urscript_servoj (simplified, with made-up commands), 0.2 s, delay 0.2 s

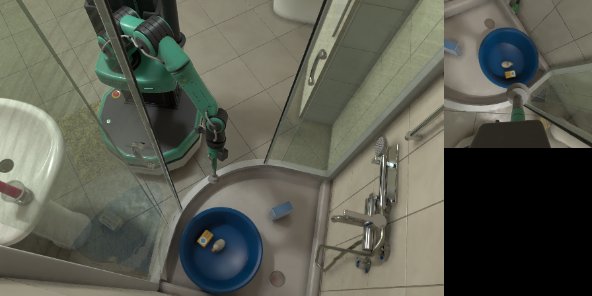R joints -56 33 20 83 -39 34 33, 449 402 614, 44 2 -90, 73 -59 35, 40. Torso joints 424. Camera 851 455 1834, -40 -3 -92, -12 99 2
servoj([-0.9720, 0.5794, 0.3426, 1.4551, -0.6837, 0.5903, 0.5704])
rq_move(0)
set_torso([0.424])

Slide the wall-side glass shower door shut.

servoj([-0.9718, 0.5875, 0.3446, 1.4529, -0.6912, 0.5842, 0.5788])
set_torso([0.465])
